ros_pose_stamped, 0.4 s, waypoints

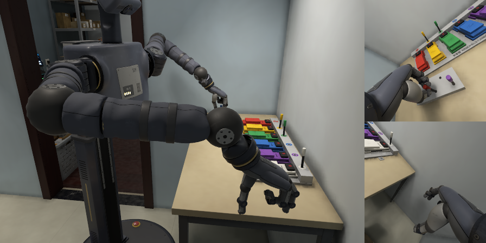R 671 -261 982, 0 -1 -100, 82 57 0, 79, tips 15 0 125, 24 93 126, 6 94 126, -10 40 66, -21 39 60. L 286 530 926, 0 0 -100, -91 -40 0, 6, tips 15 -36 125, 24 -56 126, 7 -57 126, -10 -41 64, -21 -40 57. Base. Camera 730 -745 1346, -44 83 -34, 89 46 -1
right_pose: {position: {x: 0.6708, y: -0.2606, z: 0.9824}, orientation: {x: 0.462, y: 0.887, z: -0.003, w: 0.002}}
right_gripper: {position: 0.0791}
right_thumb: {thumb_x: 0.0151, thumb_y: -0.0003, thumb_z: 0.1246}
right_index: {index_x: 0.0238, index_y: 0.0933, index_z: 0.1257}
right_middle: {middle_x: 0.0064, middle_y: 0.0942, middle_z: 0.1256}
right_ring: {ring_x: -0.0099, ring_y: 0.0400, ring_z: 0.0662}
right_little: {little_x: -0.0214, little_y: 0.0387, little_z: 0.0598}
left_pose: {position: {x: 0.2862, y: 0.5298, z: 0.9259}, orientation: {x: -0.838, y: 0.546, z: 0.000, w: 0.001}}
left_gripper: {position: 0.0057}
left_thumb: {thumb_x: 0.0153, thumb_y: -0.0356, thumb_z: 0.1246}
left_index: {index_x: 0.0242, index_y: -0.0557, index_z: 0.1255}
left_middle: {middle_x: 0.0068, middle_y: -0.0570, middle_z: 0.1258}
left_ring: {ring_x: -0.0103, ring_y: -0.0408, ring_z: 0.0635}
left_little: {little_x: -0.0210, little_y: -0.0395, little_z: 0.0574}
base: {forward: 0.0000, left: 0.0000, turn_left: 0.000}

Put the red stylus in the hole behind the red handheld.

right_pose: {position: {x: 0.6707, y: -0.2609, z: 0.9824}, orientation: {x: 0.462, y: 0.887, z: -0.003, w: 0.002}}
right_gripper: {position: 0.0796}
right_index: {index_x: 0.0238, index_y: 0.0935, index_z: 0.1257}
right_middle: {middle_x: 0.0063, middle_y: 0.0945, middle_z: 0.1255}
right_little: {little_x: -0.0212, little_y: 0.0387, little_z: 0.0598}
left_pose: {position: {x: 0.2918, y: 0.5327, z: 0.9800}, orientation: {x: -0.841, y: 0.542, z: 0.001, w: 0.001}}
left_gripper: {position: 0.0000}
left_thumb: {thumb_x: 0.0153, thumb_y: -0.0389, thumb_z: 0.1241}
left_index: {index_x: 0.0238, index_y: -0.0541, index_z: 0.1250}
left_middle: {middle_x: 0.0066, middle_y: -0.0560, middle_z: 0.1245}
left_ring: {ring_x: -0.0105, ring_y: -0.0410, ring_z: 0.0634}
left_little: {little_x: -0.0205, little_y: -0.0395, little_z: 0.0572}
